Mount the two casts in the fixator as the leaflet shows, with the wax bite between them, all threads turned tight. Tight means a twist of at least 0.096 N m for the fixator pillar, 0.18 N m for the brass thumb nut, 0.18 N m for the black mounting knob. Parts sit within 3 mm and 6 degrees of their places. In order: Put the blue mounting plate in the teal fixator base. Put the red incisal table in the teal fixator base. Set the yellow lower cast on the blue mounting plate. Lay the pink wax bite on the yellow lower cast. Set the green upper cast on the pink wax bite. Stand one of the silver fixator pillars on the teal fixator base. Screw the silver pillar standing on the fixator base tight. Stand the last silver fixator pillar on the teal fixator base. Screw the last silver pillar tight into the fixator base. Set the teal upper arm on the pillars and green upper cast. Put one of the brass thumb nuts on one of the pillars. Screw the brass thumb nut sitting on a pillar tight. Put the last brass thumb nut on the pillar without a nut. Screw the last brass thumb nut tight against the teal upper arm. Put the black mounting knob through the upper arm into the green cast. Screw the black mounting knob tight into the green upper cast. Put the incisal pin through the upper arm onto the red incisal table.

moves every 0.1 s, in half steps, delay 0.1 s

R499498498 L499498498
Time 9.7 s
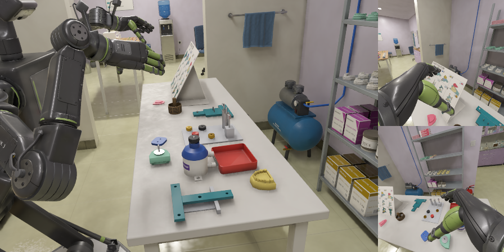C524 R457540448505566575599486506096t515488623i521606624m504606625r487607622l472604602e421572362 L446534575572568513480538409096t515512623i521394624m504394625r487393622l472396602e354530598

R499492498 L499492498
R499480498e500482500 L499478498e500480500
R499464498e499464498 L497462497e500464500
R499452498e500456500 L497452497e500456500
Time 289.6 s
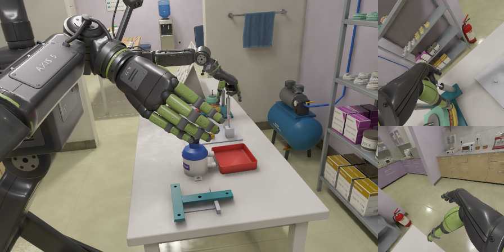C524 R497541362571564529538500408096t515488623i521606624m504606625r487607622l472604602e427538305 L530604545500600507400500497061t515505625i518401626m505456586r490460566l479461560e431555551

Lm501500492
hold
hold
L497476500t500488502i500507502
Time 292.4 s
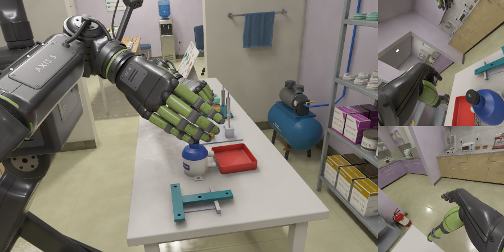C524 R497541361571564529538500408096t515488623i521606624m504606625r487607622l472604602e427538305 L501580439551584480455546577027t515483625i515424625m506457574r490460566l479461560e440561541

L477500414513522526500e561448433
L478504415513524523500
L477508414513524523500
L476516416514522524500
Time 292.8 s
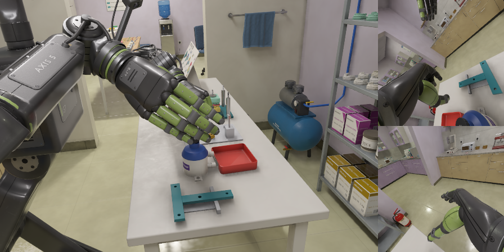C524 R497541361571564529538500408096t515488623i521606624m504606625r487607622l472604602e427538305 L495582419531593483462529588027t515483625i515424625m506457574r490460566l479461560e454551526

L478526418516522523500
L482542430516524520500
L486560444516524520500
L490574462516522520500
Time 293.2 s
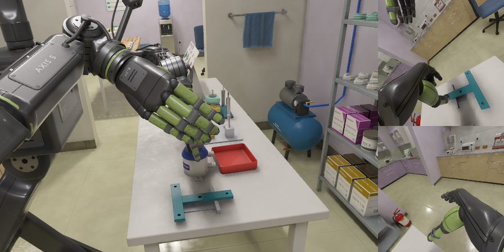C524 R497541361571564529538500408096t515488623i521606624m504606625r487607622l472604602e427538305 L491590403512599491475511596027t515483625i515424625m506457574r490460566l479461560e461548506

L493580475515520519500
L496570488510514512500
L497552497
L498526501
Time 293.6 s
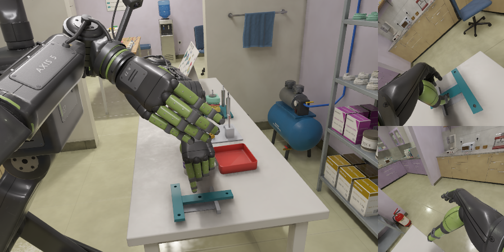C524 R497541361571564529538500408096t515488623i521606624m504606625r487607622l472604602e427538305 L489607398499600500487500599027t515483625i515424625m506457574r490460566l479461560e462555493

Le500498497
hold
hold
L497510505
